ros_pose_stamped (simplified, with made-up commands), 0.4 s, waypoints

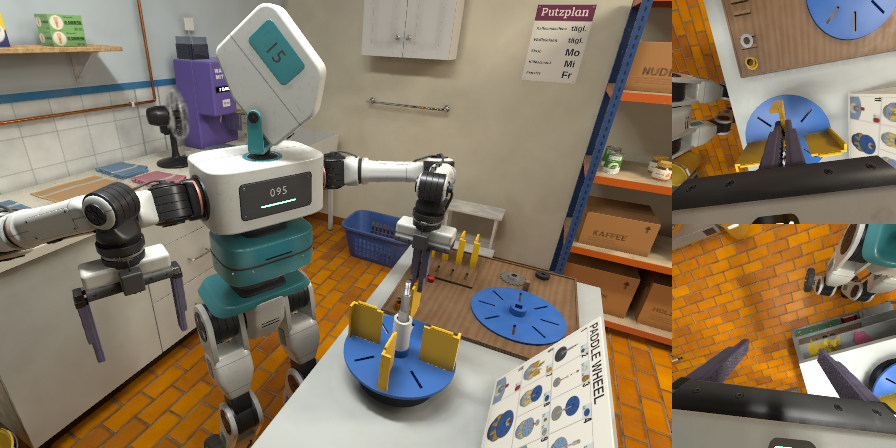R 328 -383 260, 0 0 -100, 0 100 0, 128. L 453 212 214, -1 0 -100, 91 42 -1, 5. Base. Camera 974 -443 768, -72 54 -44, 59 80 3
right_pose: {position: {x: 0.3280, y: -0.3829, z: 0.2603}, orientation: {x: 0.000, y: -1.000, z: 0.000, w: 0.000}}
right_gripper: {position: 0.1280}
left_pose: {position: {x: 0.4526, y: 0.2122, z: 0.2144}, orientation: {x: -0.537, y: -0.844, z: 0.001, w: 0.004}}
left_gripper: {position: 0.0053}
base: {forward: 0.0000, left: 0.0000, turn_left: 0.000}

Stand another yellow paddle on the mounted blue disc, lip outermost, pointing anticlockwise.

right_pose: {position: {x: 0.3278, y: -0.3830, z: 0.2603}, orientation: {x: 0.000, y: -1.000, z: 0.000, w: 0.000}}
left_pose: {position: {x: 0.4522, y: 0.2127, z: 0.2047}, orientation: {x: -0.535, y: -0.845, z: 0.001, w: 0.002}}
left_gripper: {position: 0.0003}
base: {forward: 0.0002, left: 0.0000, turn_left: 0.000}
